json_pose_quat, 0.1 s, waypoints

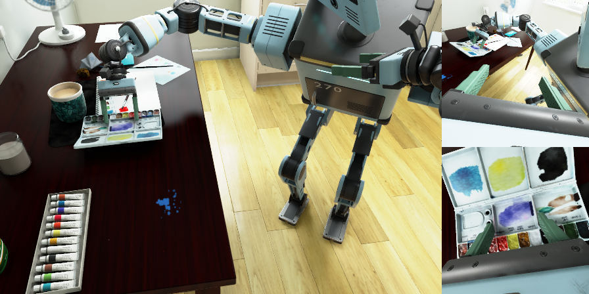R 578 -581 786, 47 38 -80, 63 -78 -1, 82. L 471 48 1080, -32 -88 -33, -93 36 -6, 96. Camera 1241 142 1452, -67 -37 -65, -48 88 0
{"right": {"position": [0.578, -0.581, 0.786], "rotation": [0.109, -0.895, -0.313, -0.299], "gripper": 0.082}, "left": {"position": [0.471, 0.048, 1.080], "rotation": [0.462, 0.447, -0.684, 0.345], "gripper": 0.096}}

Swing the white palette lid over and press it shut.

{"right": {"position": [0.588, -0.532, 0.791], "rotation": [0.109, -0.893, -0.316, -0.301], "gripper": 0.075}, "left": {"position": [0.504, 0.038, 1.045], "rotation": [0.460, 0.512, -0.638, 0.345], "gripper": 0.050}}
